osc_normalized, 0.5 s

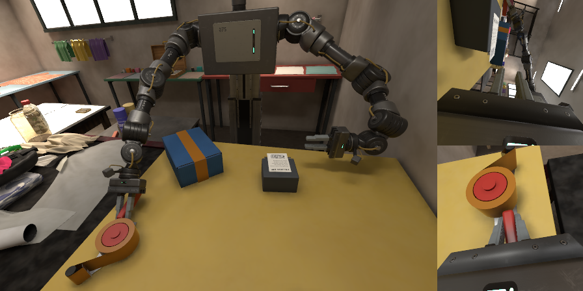R 834 -266 834, 73 9 -68, 12 -99 0, 22. L 470 321 934, 11 -99 0, 0 0 100, 24. Base. Camera 1167 187 1366, -80 -25 -54, -25 97 -8

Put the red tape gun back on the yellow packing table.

[0.008, -0.003, -0.032, -0.001, -0.005, 0.002, 1.00, 0.000, 0.000, 0.000, 0.000, 0.000, 0.000, 0.56, 0.000, 0.000, 0.000]
